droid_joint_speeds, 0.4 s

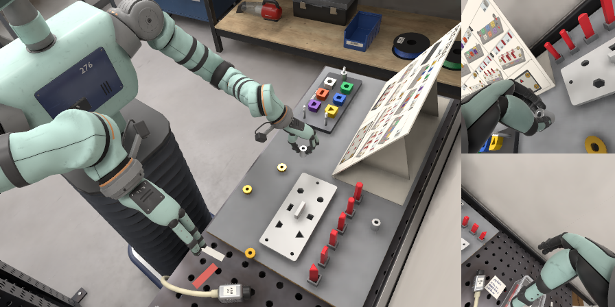R joints 114 57 -93 102 -122 80 -130, 525 -111 367, 0 0 -100, 100 0 0, 81, tips 13 -10 103, 18 89 104, 3 89 105. L joints 17 30 -11 109 42 -111 85, 475 314 80, 0 0 -100, -87 -50 0, 13, tips 13 -27 104, 18 -52 105, 3 -53 105. Torso joints 340. Base. Camera 823 -190 866, -51 38 -78, 75 64 -18

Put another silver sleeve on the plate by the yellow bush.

[0.00, 0.00, 0.00, 0.00, 0.00, 0.00, 0.00, 0.00, 0.000, 0.000, 0.000, 0.000, 0.000, 0.000, 0.000, 0.000, 0.000, -0.14, 0.39, 0.27, 0.02, 0.34, 0.29, -0.38, 1.00, -0.003, -0.001, 0.000, 0.000, 0.000, 0.000, 0.000, 0.000, 0.000, -0.001, 0.000, 0.000, 0.000]
